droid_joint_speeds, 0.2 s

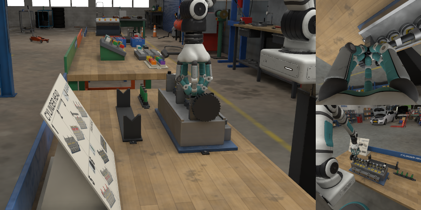R joints -19 23 112 6 44 -170, 513 181 198, -2 7 -100, -100 -9 2, 21, tips 0 -18 146, 18 -6 147, 11 15 147, -11 15 146, -17 -6 147. Torso joints 733. Base. Camera 825 1316 466, -16 -95 -26, -99 17 1

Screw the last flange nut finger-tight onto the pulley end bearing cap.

[0.00, 0.03, -0.02, 0.00, 0.00, -0.06, 0.91, 0.000, 0.022, -0.001, -0.022, 0.008, -0.001, -0.012, -0.017, 0.000, 0.012, -0.015, 0.000, 0.021, 0.008, -0.001, 0.000, 0.000, 0.000, 0.00]
